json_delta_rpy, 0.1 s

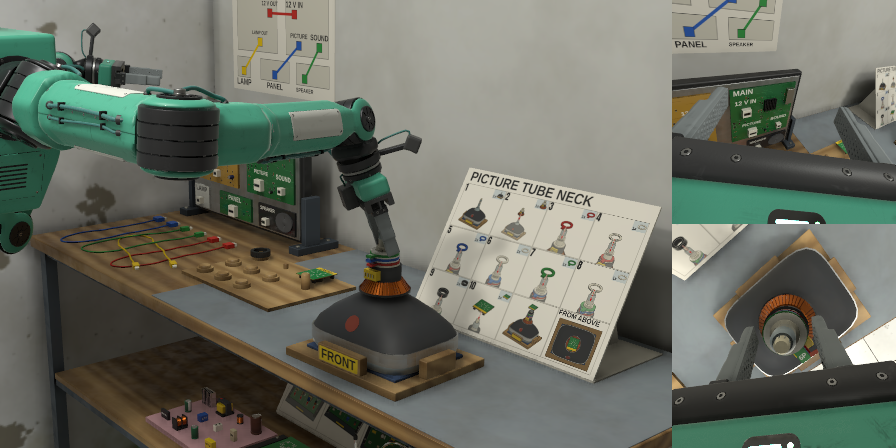R 507 -578 205, 29 -14 -95, -43 -90 0, 56. L 556 259 398, 85 -52 -10, -52 -85 -2, 110. Base. Camera -538 -1754 637, 61 76 -25, 78 -62 0

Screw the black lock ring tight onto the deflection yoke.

{"right": {"position": {"x": -0.4, "y": 0.2, "z": 8.5}}}
